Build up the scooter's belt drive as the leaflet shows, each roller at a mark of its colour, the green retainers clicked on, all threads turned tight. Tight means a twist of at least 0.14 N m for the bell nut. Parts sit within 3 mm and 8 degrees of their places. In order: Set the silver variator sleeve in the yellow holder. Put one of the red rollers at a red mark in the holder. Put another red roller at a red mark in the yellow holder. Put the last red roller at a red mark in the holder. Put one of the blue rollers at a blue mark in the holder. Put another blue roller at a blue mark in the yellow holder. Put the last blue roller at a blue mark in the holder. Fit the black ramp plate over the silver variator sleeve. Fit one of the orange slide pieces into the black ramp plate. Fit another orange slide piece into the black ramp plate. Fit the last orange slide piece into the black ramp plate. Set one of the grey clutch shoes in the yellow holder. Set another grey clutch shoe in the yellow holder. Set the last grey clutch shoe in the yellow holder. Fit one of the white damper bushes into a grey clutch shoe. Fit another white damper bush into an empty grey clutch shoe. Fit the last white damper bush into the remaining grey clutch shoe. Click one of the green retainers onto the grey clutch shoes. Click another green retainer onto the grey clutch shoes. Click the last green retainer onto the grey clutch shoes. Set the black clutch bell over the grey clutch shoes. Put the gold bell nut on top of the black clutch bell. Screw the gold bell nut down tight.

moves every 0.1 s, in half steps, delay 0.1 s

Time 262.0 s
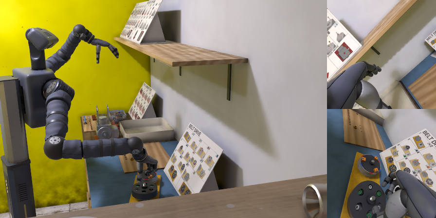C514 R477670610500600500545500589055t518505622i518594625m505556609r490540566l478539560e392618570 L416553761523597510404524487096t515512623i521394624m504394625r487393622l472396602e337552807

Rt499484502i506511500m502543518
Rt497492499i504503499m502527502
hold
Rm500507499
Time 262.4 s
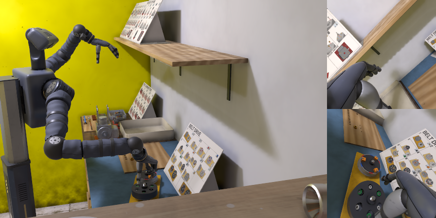C514 R477670610500600500545500589096t515489623i523602625m507604626r490540566l478539560e392618570 L416553761523597510404524487096t515512623i521394624m504394625r487393622l472396602e337552807

R496498514t500510501i500494500m500491499
R492498538500496500500t500511501i500491500m500489500
R493492562500490500500t500513501m500488500
R493482584502486498500t500512500i500491499m500488500
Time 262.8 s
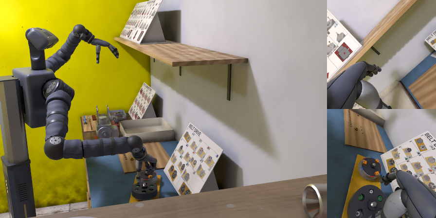C514 R475670618500600500541500591079t515499624i523593626m507595625r490540566l478539560e394618571 L416553760523597510404524487096t515512623i521394624m504394625r487393622l472396602e337552807

R493476594502484498500t500512500i500490500m500488500e538488502
R495474596500482500500t500512500i500489500m500488500
R495478598500482500500t500511500i500488500m500488500
R493488598502484500500t500510500i500489500m500488500
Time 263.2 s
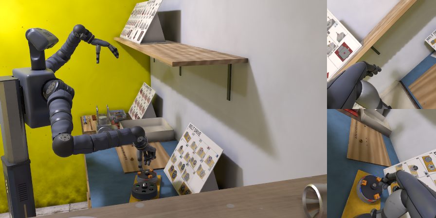C514 R474664639501600500529500596051t515514625i523580626m507579625r490540566l478539560e404614572 L416553761523597510404524487096t515512623i521394624m504394625r487393622l472396602e337552807

R489500598502486500500t500509500m500495500
R485512598502488498500t500502500i500494500m500495500
R481524596502490498500t500503500m500497500
R479530592502492498500m500498500
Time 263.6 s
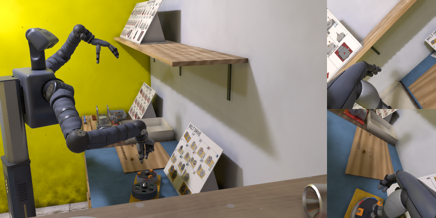C514 R471667660501600500520500598035t515521625i523571626m507571625r490540566l478539560e416613577 L416553761523597510404524487096t515512623i521394624m504394625r487393622l472396602e337552807

R477532592502492500500t500510498i500495499m500495499r500501498l501500498
R473530594502490500500t500503499i500498499m500498499r499500500l501500500
R473524594500490500500t499500500i500501500m499500500e519566566
R471516594500490500500t500497501m500502501r500500501e517566572
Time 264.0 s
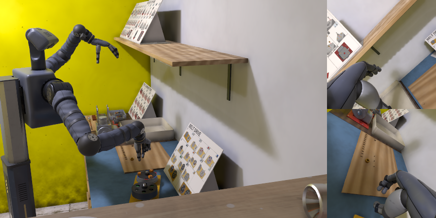C514 R465673680501600500513500599027t515526624i523568625m506569625r490540566l479539560e422624589 L416552760523597510404524487096t515512623i521394624m504394625r487393622l472396602e337552807

R469510596500490500500
R469506596500488500500
R471506594500488500500
R471508592500488500500
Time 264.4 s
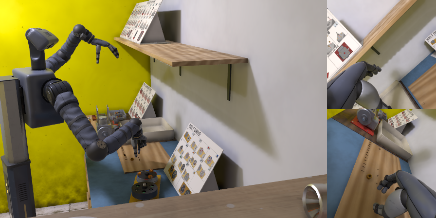C514 R458675702501600500504500600031t515524624i523570625m506570626r490540566l479539560e427635606 L416553761523597510404524487096t515512623i521394624m504394625r487393622l472396602e337552807

R473514580502490502500
R479524562502492502500
R486530540500494500500
R492528518
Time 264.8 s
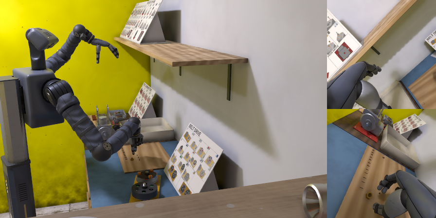C514 R453680716500600500498500600031t515524624i523570625m506570626r490540566l479539560e428641619 L416553761523597510404524487096t515512623i521394624m504394625r487393622l472396602e337552807

R496520506
hold
hold
hold
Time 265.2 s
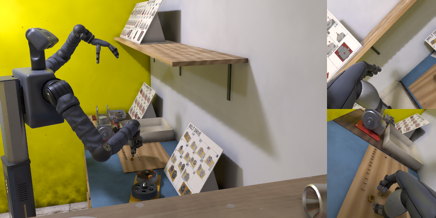C514 R453683717500600500497500600031t515524624i523570625m506570626r490540566l479539560e427642620 L416553761523597510404524487096t515512623i521394624m504394625r487393622l472396602e337552807

R494516498
R488534496500502500500
R488536498
R494526500
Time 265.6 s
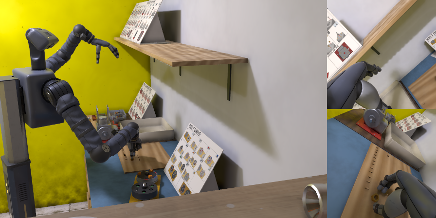C514 R451688716500600500498500600031t515524624i523570625m506570626r490540566l479539560e425643619 L416553761523597510404524487096t515512623i521394624m504394625r487393622l472396602e337552807

R498514500
hold
hold
R500500498t500506500i500495500m500494500
hold
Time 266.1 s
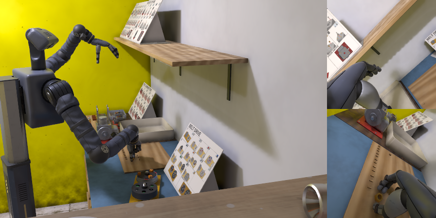C514 R451690716500600500498500600029t515525624i523569625m506569626r490540566l479539560e424644619 L416553761523597510404524487096t515512623i521394624m504394625r487393622l472396602e337552807

Ri500495500m500494500
Rt500505500i500495500m500494500
Ri500495500m500494500
Rt500505500i500495500m500494500
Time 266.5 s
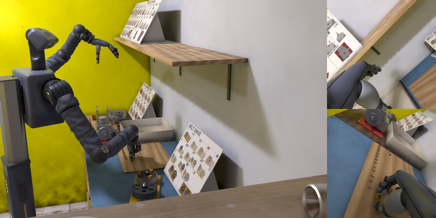C514 R451690716500600500498500600016t515531625i524562626m507561626r490540566l479539560e424644619 L416553761523597510404524487096t515512623i521394624m504394625r487393622l472396602e337552807

Rt500500499i500494500m500500499
R500502500t500503499i500499500m500497499
Rt500509498i499498499m500495498r500500499l500500499
Rt501515496i499496498m499493497r500500497l500500497
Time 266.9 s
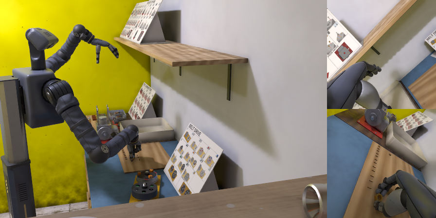C514 R451690716500600500498500600015t515530625i524560626m507560626r490540566l479539560e424644619 L416553761523597510404524487096t515512623i521394624m504394625r487393622l472396602e337552807

Rt501518495i499494498m499492497
Rt501516495r500500497l501500497
Rm500491496r500500497l501501498
Rr500500497l501501498
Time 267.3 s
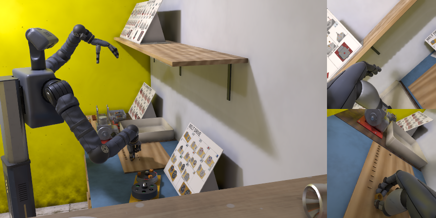C514 R451690716500600500498500600012t516533624i524560625m506560626r490540562l479540556e424644619 L416553761523597510404524487096t515512623i521394624m504394625r487393622l472396602e337552807

Ri499494497r500500497l500500498
hold
Ri499494498r500500497l500500498
R500490498
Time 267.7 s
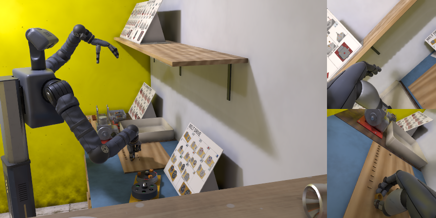C514 R451690716500600500498500600012t516532624i524559625m506560626r491540559l479540554e424644619 L416553761523597510404524487096t515512623i521394624m504394625r487393622l472396602e337552807

R500468498t499510497i499497499m500493497l500501498
R506444484r499501498
R512428460500502500500
R519432432t498511497r500501499l500501499
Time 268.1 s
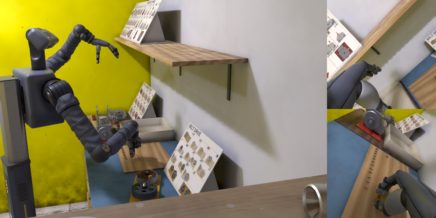C514 R452679712501600500499500600012t516532624i523559625m507560626r490541557l479541552e427640614 L416553761523597510404524487096t515512623i521394624m504394625r487393622l472396602e337552807

R523452410e497456420
R527472396502500500500t499513496i499495499m499492497r500502499
R529484392t499515496
R529490390t500516495m499491496
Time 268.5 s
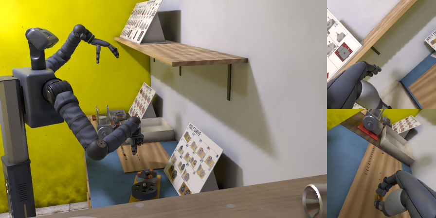C514 R458671690501600501499499600012t516532624i523559625m506560626r490542556l478542551e425628595 L416553760523597510404524487096t515512623i521394624m504394625r487393622l472396602e337552807

R529494390
R529494390t499510497i500496499m500492497e475432430
R527494390e471438440
R525492390500498500500t499512497e468448450
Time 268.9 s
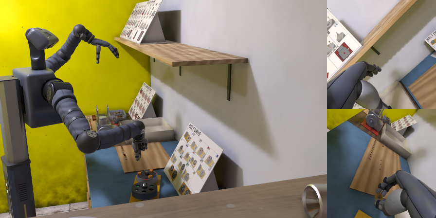C514 R465670666501600501499499600012t516532625i524559625m506560626r490543556l478542551e420613579 L416553761523597510404524487096t515512623i521394624m504394625r487393622l472396602e337552807

R525490390500496502500t499513496i499495498m499491496e462470462
R523490390t499515495m499490496
R521492390498498502500
R519494388
